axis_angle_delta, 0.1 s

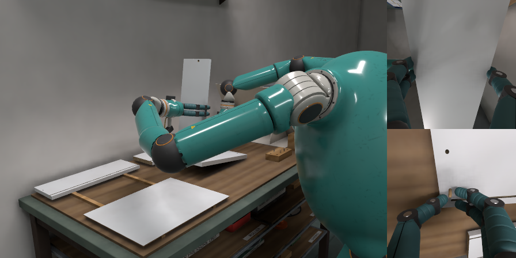R 586 -94 63, -3 17 -99, -10 98 17, 10, tips 0 -15 145, 12 13 146, -12 13 146. L 530 137 252, 12 -98 -17, 99 12 1, 110, tips 0 65 146, 12 -63 147, -12 -63 147. Base. Camera -387 979 480, 71 -66 -24, -68 -73 -3

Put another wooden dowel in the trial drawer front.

right position: 0.0 -0.4 1.9; gripper: 1.3; thumb: 0.0 -0.1 0.0; index: 0.0 0.1 0.0; middle: 0.0 0.2 0.0
left position: 0.0 0.0 0.1; rotation: 0.13 -0.99 0.02 0.1; gripper: 9.6; thumb: 0.0 -3.9 0.0; index: 0.0 3.5 0.1; middle: 0.0 3.3 0.1
base: 0.0 0.0 0.0
